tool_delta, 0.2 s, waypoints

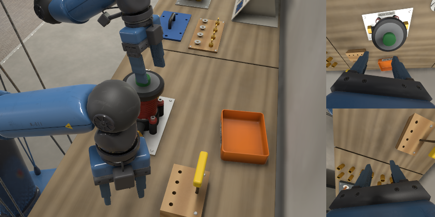R -66 549 340, -1 100 -1, 97 1 26, 52. L -23 492 643, 19 97 -12, 53 0 85, 66. Base. Camera 711, 1 70 72, 100 -2 0

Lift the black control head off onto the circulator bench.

R510552495499500518500 L531514509500502502500 B500500500
